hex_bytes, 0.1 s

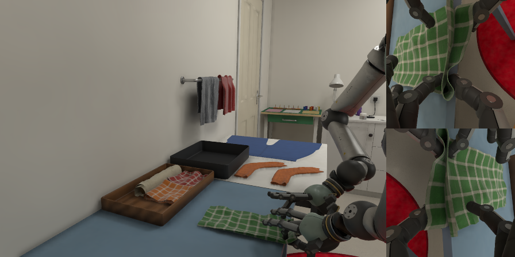R 298 435 743, -77 63 -13, -64 -71 31, 44, tips 0 -32 145, 23 100 132, 0 30 146, -23 100 131. L 263 438 660, -36 64 68, 64 70 -32, 0, tips 0 5 144, 23 -78 145, 0 -12 148, -23 -78 145. Camera 448, 0 19 98, 100 0 0

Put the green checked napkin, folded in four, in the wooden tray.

8018037F5800800800A62800800800800800800800800800800800800800800800800800800FFF800800800800800800800800800800800800
